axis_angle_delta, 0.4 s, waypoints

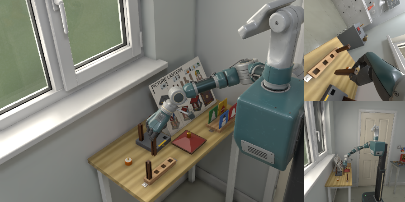R 558 -37 158, 35 2 -94, -3 100 0, 6, tips 15 33 124, 15 62 125, 7 45 62, -10 42 56, -22 42 51. Base. Camera -240 871 1192, 54 -62 -57, -77 -64 -5

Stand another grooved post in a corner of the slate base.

position: 1.9 -1.8 0.0; rotation: 0.00 0.00 -1.00 29.1; gripper: 0.0; thumb: 0.1 1.0 -0.3; index: 0.1 -0.9 -0.3; middle: 0.0 0.0 0.0; ring: 0.0 0.0 0.0; little: 0.0 0.0 0.0
base: 0.0 0.0 0.0
